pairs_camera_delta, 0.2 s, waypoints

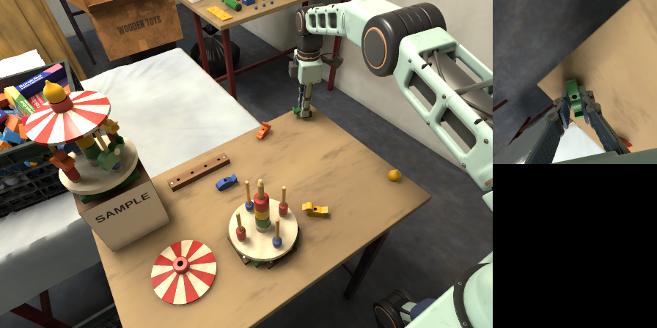R 184 -178 975, 7 66 75, 12 74 -67, 18. Base. Camera 656, -7 -66 -75

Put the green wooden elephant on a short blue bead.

position x=-1 y=-5 z=-10 rotation rx=+0.0 ry=-0.3 rz=-0.4 grip=-7
